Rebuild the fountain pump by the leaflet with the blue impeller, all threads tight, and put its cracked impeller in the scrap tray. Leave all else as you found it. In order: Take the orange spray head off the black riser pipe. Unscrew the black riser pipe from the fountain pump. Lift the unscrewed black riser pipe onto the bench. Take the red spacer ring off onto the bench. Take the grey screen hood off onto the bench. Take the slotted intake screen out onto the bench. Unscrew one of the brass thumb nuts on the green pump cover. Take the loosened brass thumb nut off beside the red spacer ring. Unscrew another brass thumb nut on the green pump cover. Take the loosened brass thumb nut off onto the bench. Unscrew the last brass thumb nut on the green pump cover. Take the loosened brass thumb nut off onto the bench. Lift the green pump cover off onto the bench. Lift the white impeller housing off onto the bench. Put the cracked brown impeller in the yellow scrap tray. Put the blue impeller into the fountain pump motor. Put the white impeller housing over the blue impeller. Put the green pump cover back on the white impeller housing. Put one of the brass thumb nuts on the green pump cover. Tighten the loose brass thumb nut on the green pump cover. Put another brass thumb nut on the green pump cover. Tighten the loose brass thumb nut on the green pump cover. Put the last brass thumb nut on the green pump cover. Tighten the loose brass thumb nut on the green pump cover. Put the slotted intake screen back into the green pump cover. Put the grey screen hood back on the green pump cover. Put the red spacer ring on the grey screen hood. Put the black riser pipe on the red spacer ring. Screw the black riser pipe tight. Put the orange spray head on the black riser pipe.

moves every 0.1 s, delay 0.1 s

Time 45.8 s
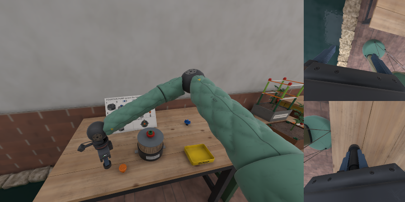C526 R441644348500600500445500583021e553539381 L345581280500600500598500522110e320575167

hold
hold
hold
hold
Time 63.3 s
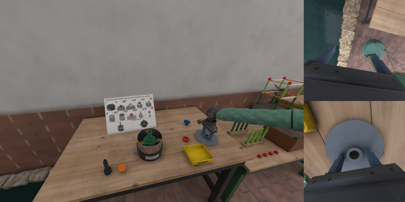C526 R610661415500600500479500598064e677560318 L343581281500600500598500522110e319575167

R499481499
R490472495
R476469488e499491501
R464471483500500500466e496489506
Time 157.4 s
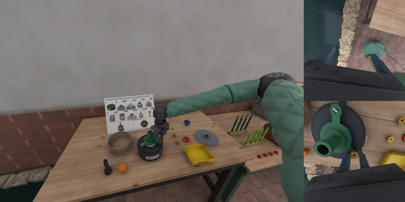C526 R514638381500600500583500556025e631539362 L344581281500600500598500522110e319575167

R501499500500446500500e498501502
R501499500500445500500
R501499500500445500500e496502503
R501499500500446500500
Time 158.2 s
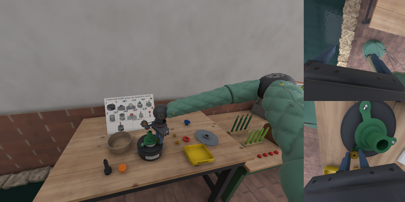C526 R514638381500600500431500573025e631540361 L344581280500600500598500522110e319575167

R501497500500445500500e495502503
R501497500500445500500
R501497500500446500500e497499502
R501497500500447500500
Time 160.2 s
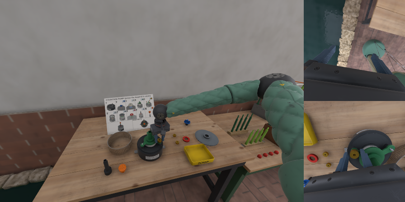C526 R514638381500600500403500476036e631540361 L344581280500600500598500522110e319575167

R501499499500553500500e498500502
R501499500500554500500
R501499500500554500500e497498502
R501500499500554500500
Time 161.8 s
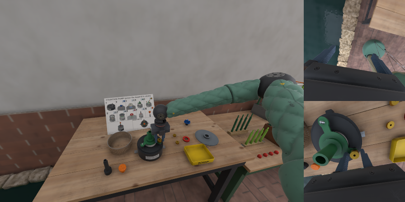C526 R514638381500600500599500512036e631539361 L344581280500600500598500522110e319575167

R501499500500554500500e495499503
R501500499500553500500
R501499499500554500500e497499502
R501499499500553500500
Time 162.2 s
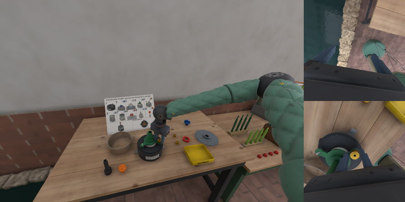C526 R514639381500600500576500435036e631539362 L344582280500600500598500522110e319575167

R501498499501549500500
R501499499500531500500e495500503
R501499499500510500500
hold
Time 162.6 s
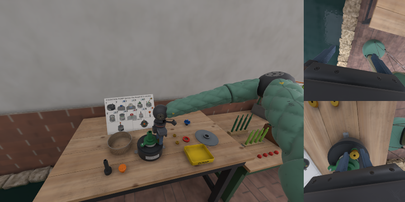C526 R514639381500600500529500404036e630538362 L344582280500600500598500522110e319576167

R501499499500500500464
hold
hold
hold
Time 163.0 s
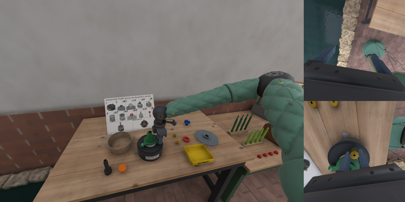C526 R514639381501600500528500404025e630538362 L344582280500600500598500522110e319575167

R501499500500496501500
R501499500500477501500
R501499500500457500500e498502502
R501499500500448500500
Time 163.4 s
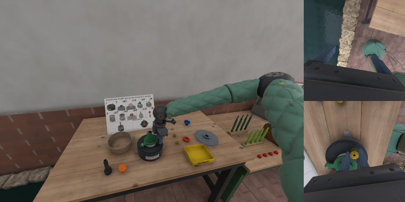C526 R514639381500600500550500413025e631539362 L344582280500600500598500522110e319575167

R501499500500446500500e498501502
R501499500500445500500
R501499500500445500500e498501502
R501499500500446500500
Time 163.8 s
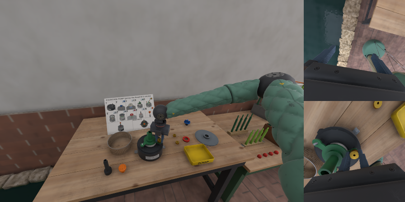C526 R514638381500600500597500477025e631539362 L344582281500600500598500522110e319575167

R501499500500447500500e497501502
R501499500500445500500
R501499500500445500500e498500502
R501499500500446500500
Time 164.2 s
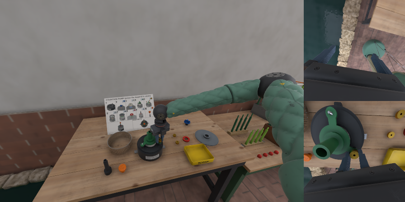C526 R514638381500600500584500554025e631539361 L344581281500600500598500522110e319575167

R501499500500445500500e498502502
R500499500500446500500
R500499500500445500500e496501503
R500499500500445500500
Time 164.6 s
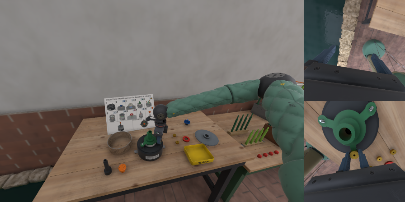C526 R514638381500600500518500598025e631540361 L344581280500600500598500522110e319575167

R500499500500445500500e496501503
R501498500500445500500
R501498500500446500500e497501502
R501498499500446500500
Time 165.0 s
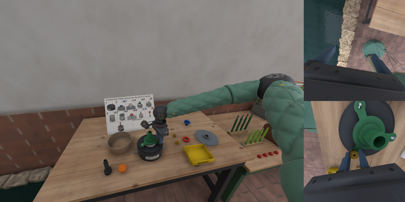C526 R514638381500600500440500580025e631540361 L344582280500600500598500522110e319575167

R501498499500445500500e497500502
R501497499500446500500
R501497499500446500500e497501502
R501497499500446500500
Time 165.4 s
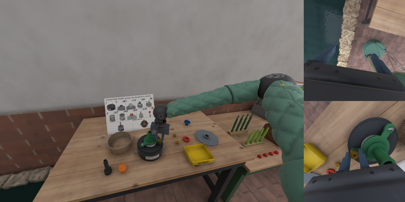C526 R514638381500600500400500509025e632540361 L344582280500600500598500522110e319575167

R501497499500447500500e497500502
R501496499500447500500
R501496499500451499500
R501496499500469500500e497499502
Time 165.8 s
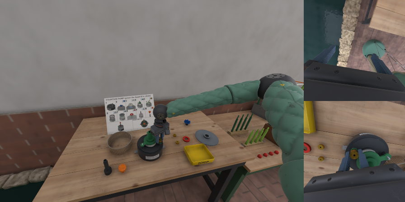C526 R514638381500600500424500435025e632540361 L344581280500600500598500522110e319575167

R501496500500489500500
hold
hold
R501496500500501500511
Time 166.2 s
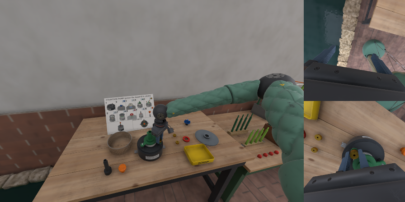C526 R514638381500600500438500422025e631540361 L344581280500600500598500522110e319575167

hold
hold
hold
R502500499500503500500
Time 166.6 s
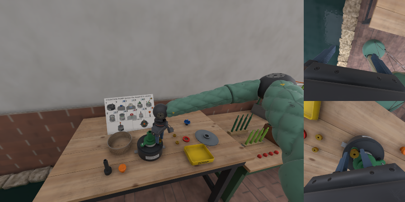C526 R514637381500600500437500422036e631540361 L344581280500600500598500522110e319575167

R502500499500522500500
R501499499500543500500e495501503
R501499499500553500500
R501499499500553500500e497499502
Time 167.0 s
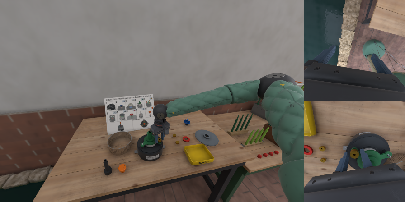C526 R514637381500600500410500456036e631540361 L344582280500600500598500522110e319576167

R501500499500553500500
R501499499500553500500e497499502
R501499499500553500500
R501499499500553500500
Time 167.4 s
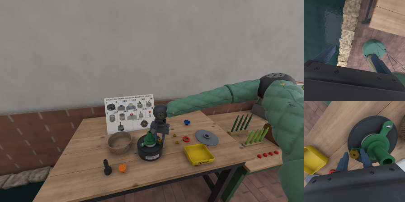C526 R514638381500600499407500536036e631540361 L344581280500600500598500522110e319576167

R501499499500553500500e497501502
R501499499501553500500
R501499499501553500500e497499502
R501499499500554500500
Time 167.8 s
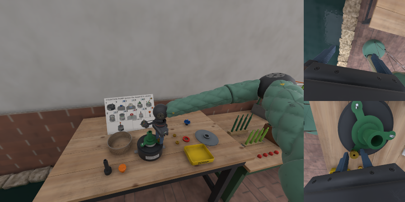C526 R514638381500600500462500592036e631540361 L344581280500600500598500522110e319575167

R501499500500554500500e495499503
R501500500500554500500
R501499499500553500500e497500502
R502499499500554500500
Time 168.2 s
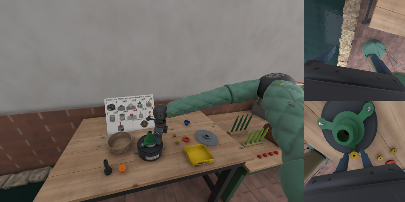C526 R514638381500600499541500591036e631539362 L344582280500600500598500522110e319575167

R501498499501554500500e497499502
R501499499501554500500
R501499499500553500500e497498502
R501500500500553500500
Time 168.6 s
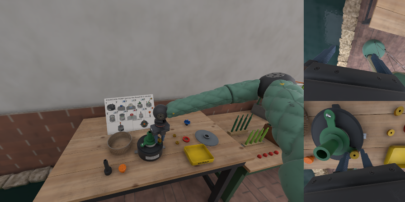C526 R514638381500600500595500532036e631539361 L344582280500600500598500522110e319575167

R501499500500554500500e497498502
R501499499500553500500
R501498499500554500500
R501499499500549500500e495501503
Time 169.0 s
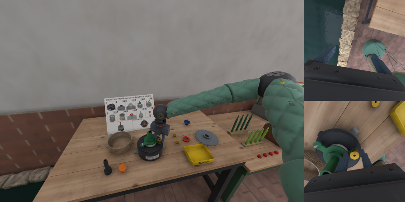C526 R514638381500600500587500452036e631538361 L344581280500600500598500522110e319575167

R501499499501530500500
hold
R501499499500501500500
R501499500500500500464
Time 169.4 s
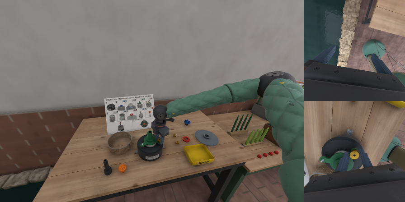C526 R514638381500600501564500423036e630538361 L344582280500600500598500522110e319575167

hold
hold
R501499500500500501500
R501499500500496501500
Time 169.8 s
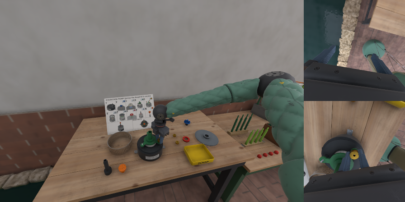C526 R514638381501600500564500423024e630538362 L344582280500600500598500522110e319575167

R501499500500477500500e497500502
R501499500500457500500
R501499500500448500500e498501502
R501499500500447500500
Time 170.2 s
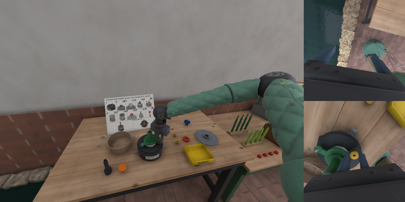C526 R514638381500600500591500458024e631538361 L344581280500600500598500522110e319575167

R501499500500446500500e498501502
R501499500500447500500
R501499500500447500500e498502502
R501499500500446500500
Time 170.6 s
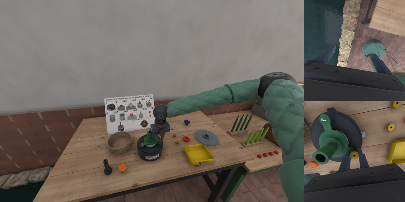C526 R514638381500600500593500537024e631539361 L344581280500600500598500522110e319575167

R501499500500446500500e495501503
R501499500500446500500
R501499500500446500500e495501503
R501499500500445500500
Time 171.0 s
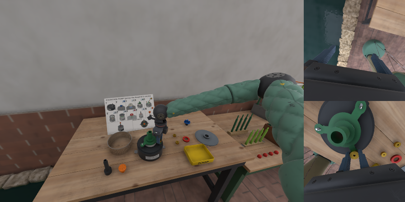C526 R514638381500600500536501593024e631539361 L344582281500600500598500522110e319575167

R501499500500447500500e498500502
R501498500500447500500
R501498500500446500500e496502503
R501498500500447500500
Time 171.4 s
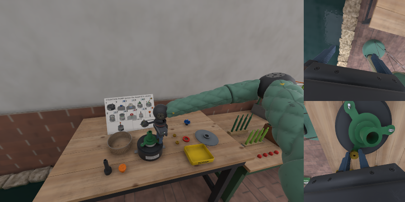C526 R514638381500600499457501590024e631539361 L344581280500600500598500522110e319575167

R501498500500446500500e498500502
R501497500500446500500
R501497500500446500500e497500502
R501497500500446500500
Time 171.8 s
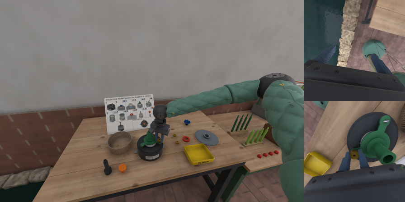C526 R514638381500600499405501531024e631540361 L344581280500600500598500522110e319575167

R501497500500445500500e498499502
R501496500500445500500
R501496500500447500500e497500502
R501496500500450500500e497500502
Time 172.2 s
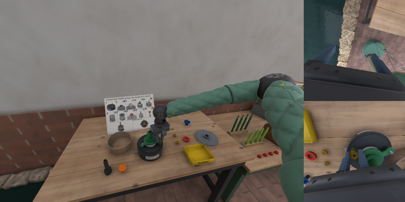C526 R514638381501600500413500451024e631540361 L344581280500600500598500522110e319575167

R501496500500468500500e497500502
R501496500500489500500
hold
hold
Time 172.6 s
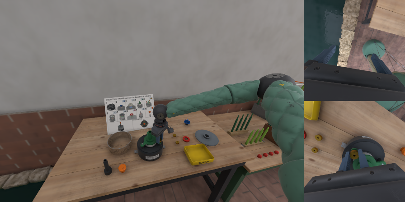C526 R514638381501600500437500422024e631540361 L344581280500600500598500522110e319575167

R501496500500500500512
hold
hold
hold
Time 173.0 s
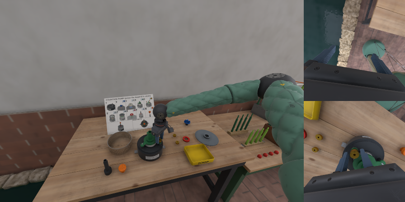C526 R514637381501600500438500422036e631540361 L344581280500600500598500522110e319575167

R501499499500504500500
R501499499500523500500
R501499499500543500500e498499502
R501500499501552500500
